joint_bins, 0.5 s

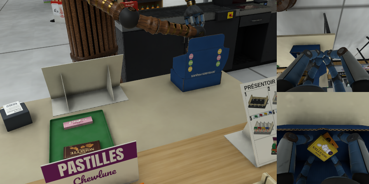R joints -6 67 -94 56 73 -75 46, 690 190 37, 0 0 -100, 94 34 0, 98, tips 0 -58 179, 58 0 179, -1 59 179, -58 0 179. L joints 97 92 -110 134 67 -50 -29, 519 438 239, 41 -16 -90, -26 92 -28, 13, tips 0 19 176, 11 3 176, 0 -13 176, -11 3 176. Torso joints 440. Base. Camera 1477 -1027 735, -64 59 -49, 70 72 -5

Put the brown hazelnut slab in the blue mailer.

132 132 130 137 128 122 132 127 128 128 128 128 128 128 128 128 128 128 128 128 128 128 128 128 128 128 128 0 128 112 119 104 128 111 129 152 112 151 128 112 128 128 128 128
